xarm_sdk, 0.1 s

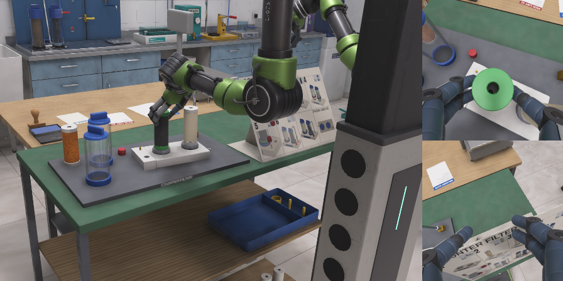R 512 -247 367, 55 -16 -82, -28 -96 0, 55, tips 0 -37 145, 12 35 146, -12 35 146. L 529 222 161, 55 15 -82, 24 -97 -2, 41, tips 0 29 145, 12 -29 146, -12 -29 146. Base. Camera -613 861 605, 75 -55 -37, -58 -82 4
right.set_servo_cartesian([512.2, -247.2, 367.0, -179.8, -35.1, -16.3])
right.set_gripper_position(370)
right.move_thumb(0.0, -36.8, 145.0)
right.move_index(11.5, 35.4, 146.5)
right.move_middle(-11.5, 34.9, 146.3)
left.set_servo_cartesian([528.5, 222.0, 160.8, -178.8, -34.6, 13.1])
left.set_gripper_position(279)
left.move_thumb(0.0, 29.4, 145.2)
left.move_index(11.5, -28.9, 146.2)
left.move_middle(-11.5, -29.4, 145.9)
base.move(0.0, 0.0, 0.0)

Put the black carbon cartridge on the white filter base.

right.set_servo_cartesian([512.3, -247.1, 366.8, -179.9, -35.1, -16.3])
right.set_gripper_position(374)
right.move_thumb(0.0, -37.7, 145.0)
right.move_index(11.5, 35.2, 146.6)
right.move_middle(-11.5, 35.3, 146.4)
left.set_servo_cartesian([529.3, 221.5, 167.7, -178.7, -34.6, 13.0])
left.set_gripper_position(306)
left.move_thumb(0.0, 31.9, 145.2)
left.move_index(11.5, -31.4, 146.2)
left.move_middle(-11.5, -32.0, 146.0)
base.move(0.1, 0.0, 0.0)
